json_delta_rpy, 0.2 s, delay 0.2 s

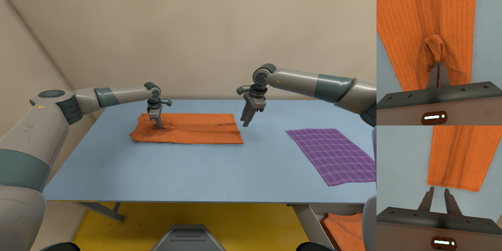R 635 -307 947, 0 0 -100, 100 1 0, 35. L 695 179 841, 0 0 -100, -100 0 0, 4. Base. Head 0 45. Camera 138 -1 1419, 70 0 -71, 0 -100 0

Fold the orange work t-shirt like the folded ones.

{"left": {"position": {"x": 7.1, "y": 0.7, "z": -0.5}, "grip": 0.35}}
